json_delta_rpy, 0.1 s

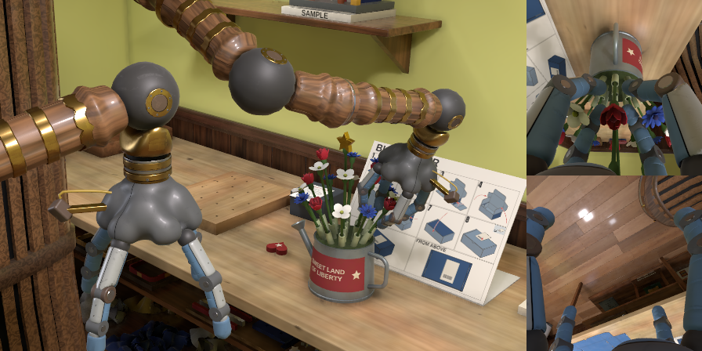R 497 -234 327, 0 0 -100, 0 100 0, 195, tips 0 -110 179, 109 0 179, 0 109 179, -109 0 179. L 558 484 217, -42 12 -90, 46 -83 -33, 37, tips 0 28 179, 28 0 179, 0 -29 179, -28 0 179. Camera 1037 -911 816, -46 82 -34, 87 49 2

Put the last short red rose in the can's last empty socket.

{"left": {"position": {"x": 6.1, "y": -1.2, "z": 8.5}}}
